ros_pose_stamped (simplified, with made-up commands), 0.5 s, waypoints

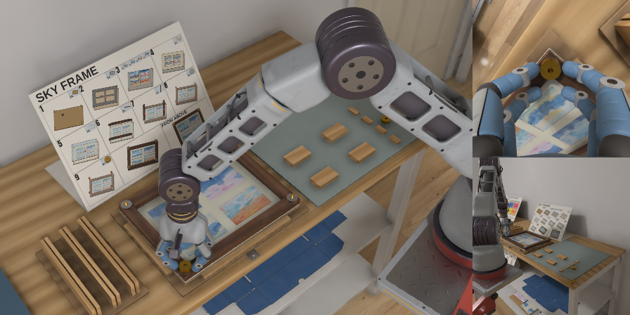R 714 416 860, 1 0 -100, 84 55 1, 27, tips 18 -22 146, 18 22 147, -18 21 147, -18 -21 146. Base. Camera 155 914 1919, 45 -53 -72, -76 -65 0
pose: {position: {x: 0.7141, y: 0.4161, z: 0.8596}, orientation: {x: 0.476, y: 0.880, z: 0.003, w: 0.002}}
gripper: {position: 0.0270}
thumb: {thumb_x: 0.0183, thumb_y: -0.0215, thumb_z: 0.1462}
index: {index_x: 0.0184, index_y: 0.0215, index_z: 0.1466}
middle: {middle_x: -0.0184, middle_y: 0.0211, middle_z: 0.1465}
ring: {ring_x: -0.0184, ring_y: -0.0210, ring_z: 0.1465}
base: {forward: 0.0000, left: 0.0000, turn_left: 0.000}

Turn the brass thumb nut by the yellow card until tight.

pose: {position: {x: 0.7211, y: 0.4326, z: 0.8596}, orientation: {x: -0.079, y: 0.997, z: 0.003, w: 0.000}}
gripper: {position: 0.0276}
thumb: {thumb_x: 0.0187, thumb_y: -0.0212, thumb_z: 0.1467}
index: {index_x: 0.0184, index_y: 0.0213, index_z: 0.1466}
middle: {middle_x: -0.0184, middle_y: 0.0202, middle_z: 0.1459}
ring: {ring_x: -0.0184, ring_y: -0.0214, ring_z: 0.1466}
